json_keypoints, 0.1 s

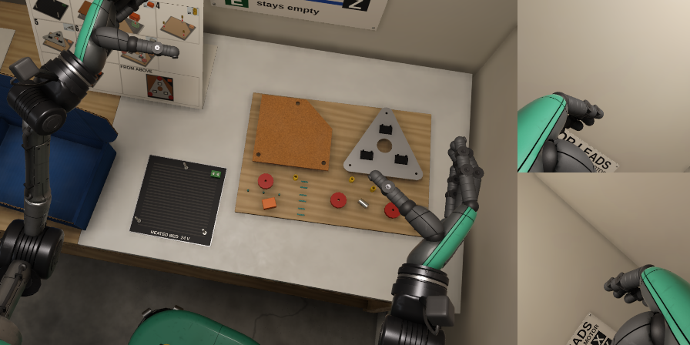R 539 -232 553, 72 69 -3, 69 -72 4, 96, tips 15 -12 123, 21 106 124, 4 106 125, -13 107 122, -28 104 102. L 608 166 565, 55 -84 -2, -82 -53 -22, 96, tips 15 12 123, 21 -106 124, 4 -106 125, -13 -107 122, -28 -104 102. Base. Camera 272 -124 1146, 28 12 -95, 39 -92 0
{"right": {"points": [452.9, -315.5, 556.2, 498.9, -190.6, 550.2, 579.5, -273.8, 555.2], "thumb": [15.0, -12.0, 123.1], "index": [21.1, 105.6, 124.2], "middle": [3.9, 106.3, 125.3], "ring": [-12.5, 106.7, 121.6], "little": [-28.1, 104.4, 102.2]}, "left": {"points": [542.1, 266.6, 567.8, 560.4, 135.5, 552.6, 655.4, 197.2, 577.6], "thumb": [15.1, 12.0, 123.1], "index": [21.1, -105.6, 124.2], "middle": [4.0, -106.2, 125.3], "ring": [-12.6, -106.9, 121.5], "little": [-28.1, -104.4, 102.2]}, "base": [0.0, 0.0, 0.000]}

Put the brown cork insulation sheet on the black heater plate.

{"right": {"points": [451.9, -315.6, 557.3, 497.9, -190.6, 551.4, 578.5, -273.9, 556.5]}, "left": {"points": [541.1, 266.6, 569.2, 559.4, 135.4, 554.1, 654.4, 197.2, 579.2]}, "base": [0.6, 0.0, 0.002]}
